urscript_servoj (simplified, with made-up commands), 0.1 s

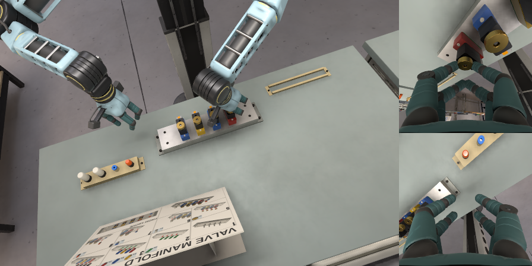R joints 45 69 -54 116 -107 90 -10, 412 -300 170, 0 0 -100, -61 -79 0, 33, tips 18 -24 131, 19 25 131, -19 25 131, -19 -24 131. L joints 81 -4 -108 55 -83 95 -80, 445 27 118, -28 33 -90, -75 -66 0, 18, tips 18 17 130, 19 -18 131, -19 -5 126, -19 5 126. Torso joints 844. Base. Camera 834 -110 763, -45 1 -89, 29 95 -14
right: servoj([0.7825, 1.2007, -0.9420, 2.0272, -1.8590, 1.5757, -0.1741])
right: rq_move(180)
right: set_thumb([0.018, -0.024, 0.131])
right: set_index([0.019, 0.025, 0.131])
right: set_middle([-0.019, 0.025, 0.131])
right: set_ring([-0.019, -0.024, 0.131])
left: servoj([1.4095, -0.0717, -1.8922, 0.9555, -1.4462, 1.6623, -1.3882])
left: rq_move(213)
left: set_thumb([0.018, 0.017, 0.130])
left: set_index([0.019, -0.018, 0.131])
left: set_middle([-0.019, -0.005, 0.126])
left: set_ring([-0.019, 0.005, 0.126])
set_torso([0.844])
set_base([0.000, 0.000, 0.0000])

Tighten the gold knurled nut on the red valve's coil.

right: servoj([0.7823, 1.2004, -0.9422, 2.0256, -1.8590, 1.5753, -0.1753])
right: set_index([0.019, 0.024, 0.131])
left: servoj([1.4098, -0.0743, -1.8908, 0.9503, -1.4457, 1.6623, -1.3901])
left: rq_move(247)
left: set_thumb([0.018, -0.009, 0.117])
left: set_index([0.019, 0.020, 0.108])
left: set_middle([-0.019, 0.019, 0.110])
left: set_ring([-0.019, -0.019, 0.111])
set_base([0.000, 0.000, -0.0003])
